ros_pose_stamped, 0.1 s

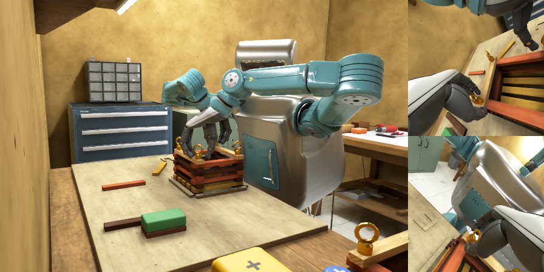R 370 9 142, -1 0 -100, -100 -6 1, 31, tips 15 24 124, 21 70 125, 4 70 125. L 501 149 140, 0 0 -100, -76 66 0, 31, tips 15 -24 124, 21 -70 125, 4 -70 125. Base. Camera 877 891 338, -46 -87 -18, -89 46 1
right_pose: {position: {x: 0.3704, y: 0.0093, z: 0.1422}, orientation: {x: 0.729, y: -0.684, z: -0.003, w: 0.001}}
right_gripper: {position: 0.0312}
right_thumb: {thumb_x: 0.0151, thumb_y: 0.0237, thumb_z: 0.1243}
right_index: {index_x: 0.0210, index_y: 0.0696, index_z: 0.1255}
right_middle: {middle_x: 0.0043, middle_y: 0.0701, middle_z: 0.1254}
left_pose: {position: {x: 0.5006, y: 0.1490, z: 0.1399}, orientation: {x: 0.415, y: -0.910, z: 0.000, w: 0.001}}
left_gripper: {position: 0.0315}
left_thumb: {thumb_x: 0.0149, thumb_y: -0.0238, thumb_z: 0.1242}
left_index: {index_x: 0.0212, index_y: -0.0701, index_z: 0.1250}
left_middle: {middle_x: 0.0039, middle_y: -0.0704, middle_z: 0.1248}
base: {forward: 0.0000, left: 0.0000, turn_left: 0.000}

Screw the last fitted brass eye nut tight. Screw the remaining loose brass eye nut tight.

right_pose: {position: {x: 0.3707, y: 0.0095, z: 0.1412}, orientation: {x: 0.802, y: -0.597, z: 0.001, w: -0.001}}
right_gripper: {position: 0.0085}
right_thumb: {thumb_x: 0.0151, thumb_y: 0.0356, thumb_z: 0.1243}
right_index: {index_x: 0.0210, index_y: 0.0576, index_z: 0.1255}
right_middle: {middle_x: 0.0044, middle_y: 0.0581, middle_z: 0.1254}
left_pose: {position: {x: 0.5030, y: 0.1462, z: 0.1399}, orientation: {x: 0.519, y: -0.855, z: 0.000, w: 0.001}}
left_gripper: {position: 0.0099}
left_thumb: {thumb_x: 0.0149, thumb_y: -0.0358, thumb_z: 0.1242}
left_index: {index_x: 0.0212, index_y: -0.0591, index_z: 0.1250}
left_middle: {middle_x: 0.0039, middle_y: -0.0594, middle_z: 0.1248}
base: {forward: 0.0000, left: -0.0001, turn_left: 0.000}
